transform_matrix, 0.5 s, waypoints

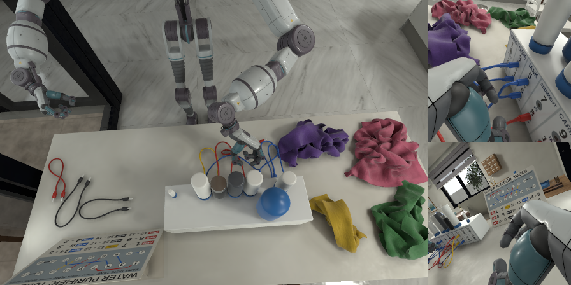R 474 -481 182, 9 90 -42, 99 -1 17, 11, tips 24 36 133, 26 81 135, 8 54 93. L 746 251 83, 60 -12 -79, 1 -99 16, 14, tips 24 -35 133, 25 -86 135, 9 -55 93. Base. Camera 1056 152 970, -43 -3 -90, 4 100 -5
right matrix: -0.148 0.985 0.087 0.474 0.433 -0.014 0.901 -0.481 0.889 0.171 -0.425 0.182; gripper: 0.011; thumb: 0.024 0.036 0.133; index: 0.026 0.081 0.135; middle: 0.008 0.054 0.093
left matrix: 0.798 0.013 0.602 0.746 0.105 -0.987 -0.119 0.251 0.593 0.158 -0.789 0.083; gripper: 0.014; thumb: 0.024 -0.035 0.133; index: 0.025 -0.086 0.135; middle: 0.009 -0.055 0.093
base: 0.000 0.000 0.000

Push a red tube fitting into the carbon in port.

right matrix: -0.148 0.985 0.087 0.475 0.434 -0.014 0.901 -0.481 0.889 0.171 -0.425 0.182; thumb: 0.024 0.035 0.133; index: 0.025 0.081 0.136
left matrix: 0.793 -0.058 0.606 0.696 0.034 -0.990 -0.139 0.248 0.608 0.131 -0.783 0.193; gripper: 0.011; thumb: 0.024 -0.036 0.133; index: 0.026 -0.080 0.135
